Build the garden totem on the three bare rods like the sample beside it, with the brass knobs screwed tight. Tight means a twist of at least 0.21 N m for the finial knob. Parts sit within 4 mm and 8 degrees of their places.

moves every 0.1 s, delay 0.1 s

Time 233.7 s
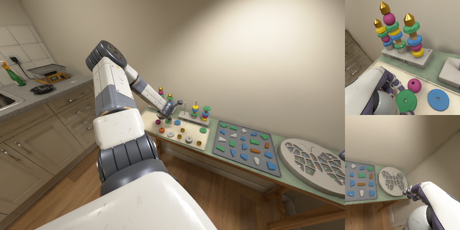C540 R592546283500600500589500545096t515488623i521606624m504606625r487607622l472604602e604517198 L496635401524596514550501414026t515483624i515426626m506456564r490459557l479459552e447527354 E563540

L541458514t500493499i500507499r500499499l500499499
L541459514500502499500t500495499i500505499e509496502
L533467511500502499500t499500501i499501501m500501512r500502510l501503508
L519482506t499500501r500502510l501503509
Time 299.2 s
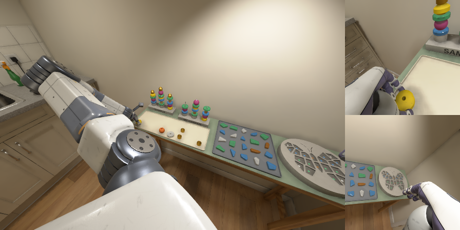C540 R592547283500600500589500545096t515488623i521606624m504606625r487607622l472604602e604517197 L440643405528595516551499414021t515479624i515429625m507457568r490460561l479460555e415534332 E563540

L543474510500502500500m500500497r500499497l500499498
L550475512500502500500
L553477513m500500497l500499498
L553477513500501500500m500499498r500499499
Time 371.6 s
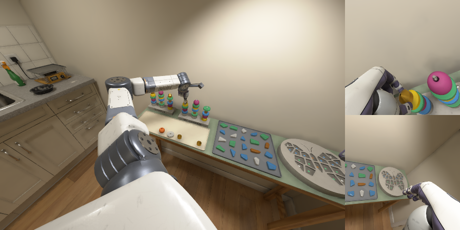C540 R592547283500600500589500545096t515488623i521606624m504606625r487607622l472604602e604517197 L525613424500600501480500402009t519468624i515432625m506455563r490457556l478458551e447557359 E563540

L500500500500498500500
hold
hold
Lt498461479i509547474
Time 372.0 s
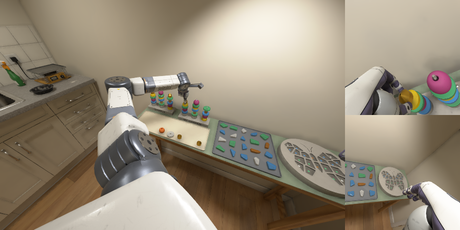C540 R592547283500600500589500545096t515488623i521606624m504606625r487607622l472604602e604517198 L525613424500600501480501402009t518467623i515432625m506455563r490457556l478458551e446557359 E563540

hold
Lt498479492i505526491
Lt501500500i500501500
Lt500502500i500498500
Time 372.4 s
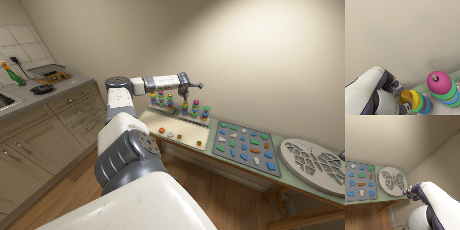C540 R592547283500600500589500545096t515488623i521606624m504606625r487607622l472604602e604517197 L525613424500600501480501402009t518468624i515432625m506455563r490457556l478458551e446557359 E563540

Lt499503500i499496500
Lt498511500i500492500m500501503r500501502l500501501
Lt497512500i500492500m500500506r500503503l500501503
L500500500t498508500i501497500m500500506r500502506l500501503
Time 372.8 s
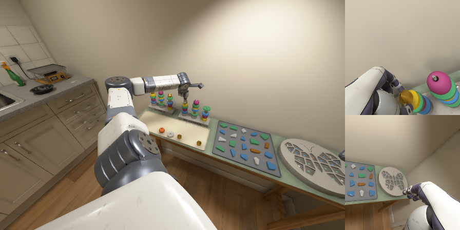C540 R592547283500600500589500545096t515488623i521606624m504606625r487607622l472604602e604517198 L525613424500600501480501402017t518473624i514427625m506456564r490457556l478458551e446557359 E563540

Li500503500m500500506r500501504l501501506
L500495500t499500500i500504500m500501505l501501505
L500487500m500501504r500500502
L497478497r500500502
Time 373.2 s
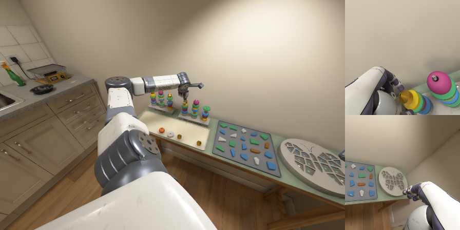C540 R592547283500600500589500545096t515488623i521606624m504606625r487607622l472604602e604517197 L525613423500600500480500402025t516481624i515425625m506456572r490460562l479460557e446557359 E563540

L493471491r500500502l500500501
L491477480500498500500r500500502
L493495467500495500500r500500502l500501501
L500513456499491500500r500500502
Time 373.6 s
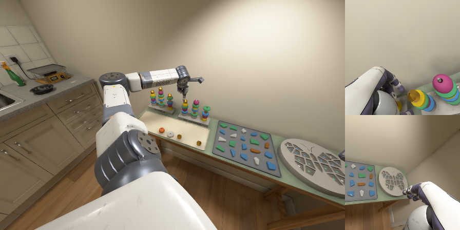C540 R592547283500600500589500545096t515488623i521606624m504606625r487607622l472604602e604517197 L522603420500600501481501402025t515481624i515426625m506457574r490460564l479460559e443552357 E563540

L510524452499488500500
L518528451499486500500
L521530451499484500500
L521529451500484500500
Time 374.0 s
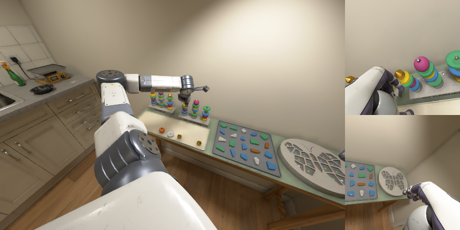C540 R592547283500600500589500545096t515488623i521606624m504606625r487607622l472604602e604517198 L525611402500600500496500400025t515481624i515426625m506457574r490460566l479461560e443552358 E563540

L521529451500484500500
L521529450500484500500
L521530450499484500500
L519528452499485500500
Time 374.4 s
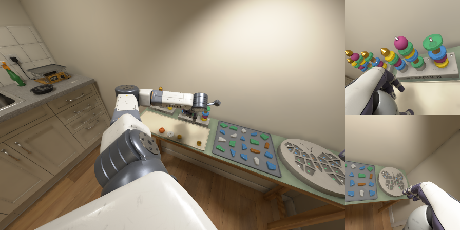C540 R592547283500600500589500545096t515488623i521606624m504606625r487607622l472604602e604517198 L533622382500600501518501402025t515481624i515426625m506457574r490460566l479461560e454569361 E563540

L517525459499487500500e535538496
L515522463499488500500e534523498
L512517470500490500500e530503503
L509513478500493501500e524492506
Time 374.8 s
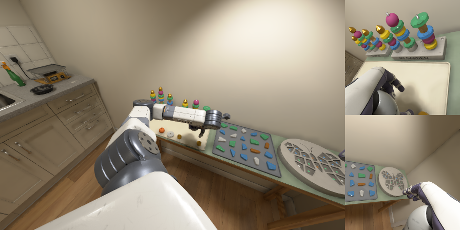C540 R592547283500600500589500545096t515488623i521606624m504606625r487607622l472604602e604517198 L540633364501600500537499407025t515481624i515426625m506457574r490460566l479461560e468585360 E563540

L505507488e514493504
Le506498501
hold
hold
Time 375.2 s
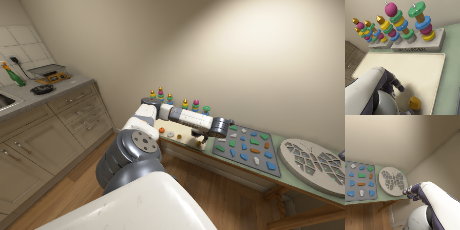C540 R592547283500600500589500545096t515488623i521606624m504606625r487607622l472604602e603517198 L542636358500600500542500409025t515481624i515426625m506457574r490460566l479461560e475583361 E563540

hold
L500505500500499500500
L501511501
L501519501
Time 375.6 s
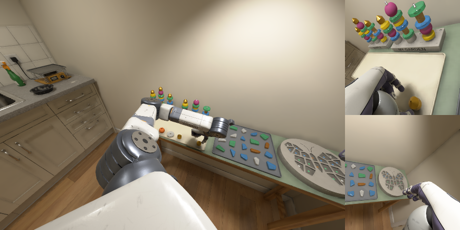C540 R592547283500600500589500545096t515488623i521606624m504606625r487607622l472604602e604517198 L542637358500600500543500410025t515481624i515426625m506457574r490460566l479461560e475583361 E563540

L500523500
L500521500
L500514500500500499500
L500507500
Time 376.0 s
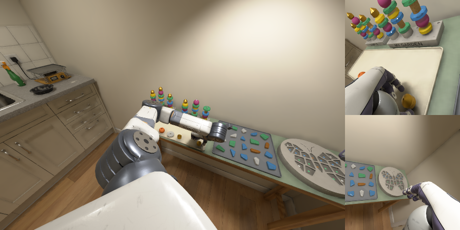C540 R592547283500600500589500545096t515488623i521606624m504606625r487607622l472604602e604517197 L542645358500600500543500410025t515481624i515426625m506457574r490460566l479461560e476586360 E563540

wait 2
L500500500
hold
Lt500496500i500505500
hold
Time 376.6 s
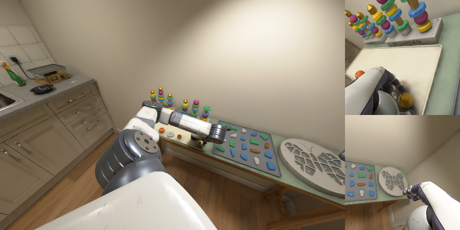C540 R592547283500600500589500545096t515488623i521606624m504606625r487607622l472604602e604517198 L542647358501600500543500410024t515481624i515426625m506457574r490460566l479461560e475587360 E563540

Lt500496500i500505500
Lt500497500i500505500
Lt500497500i500505500
Lt499497500i500506500
